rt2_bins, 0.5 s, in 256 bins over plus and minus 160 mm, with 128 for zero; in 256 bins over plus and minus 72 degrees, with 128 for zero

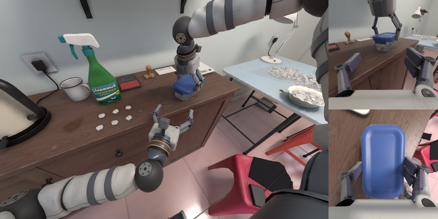R 491 -338 62, 14 -35 -93, -93 -37 0, 97. L 375 -197 43, 71 -71 -3, -71 -71 0, 108. Camera 133 -35 347, 63 -30 -72, -44 -90 0

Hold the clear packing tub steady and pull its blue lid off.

0 126 131 142 128 128 130 68 128 128 128 128 128 128 26
